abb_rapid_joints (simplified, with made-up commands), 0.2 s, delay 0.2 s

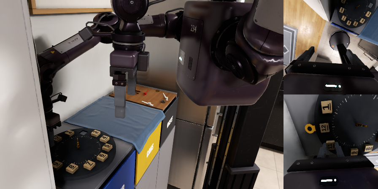R joints 89 4 -118 52 -66 16 -95, 594 -67 68, 0 0 -100, -84 55 0, 27. L joints 148 46 -116 136 -74 39 160, 329 161 341, 0 0 -100, -28 -96 0, 110. Torso joints 872. Base. Camera 365 605 553, -14 -90 -40, -99 14 5
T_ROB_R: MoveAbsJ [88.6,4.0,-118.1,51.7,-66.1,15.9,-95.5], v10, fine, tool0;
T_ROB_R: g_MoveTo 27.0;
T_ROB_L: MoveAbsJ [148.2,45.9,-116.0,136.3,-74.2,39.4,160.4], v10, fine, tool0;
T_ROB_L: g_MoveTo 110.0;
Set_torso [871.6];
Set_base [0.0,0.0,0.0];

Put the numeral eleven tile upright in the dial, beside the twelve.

T_ROB_R: MoveAbsJ [88.8,4.6,-117.9,52.6,-66.1,15.5,-95.2], v20, fine, tool0;
T_ROB_R: g_MoveTo 17.0;
Set_base [0.1,0.1,0.0];
